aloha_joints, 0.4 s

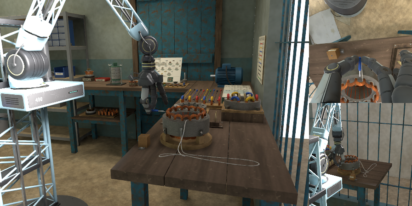R joints -7 27 17 121 -12 34 -58, 571 217 129, 0 0 -100, 0 100 0, 3, tips 0 -16 176, 30 114 166, 0 10 177, -30 114 166. Torso joints 497. Base. Camera 1075 -780 406, -42 88 -22, 90 43 -3
[-0.126, 0.469, 0.292, 2.103, -0.209, 0.585, -1.011, 0.02, 0.000, -0.016, 0.176, 0.030, 0.114, 0.166, 0.000, 0.010, 0.177, -0.030, 0.114, 0.166, 0.497, 0.000, 0.000, 0.000]

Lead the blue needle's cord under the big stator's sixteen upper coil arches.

[0.007, 0.426, 0.360, 2.201, -0.253, 0.545, -1.276, 0.00, 0.000, -0.005, 0.172, 0.030, 0.100, 0.174, 0.000, -0.004, 0.171, -0.030, 0.100, 0.175, 0.497, 0.000, 0.000, 0.000]
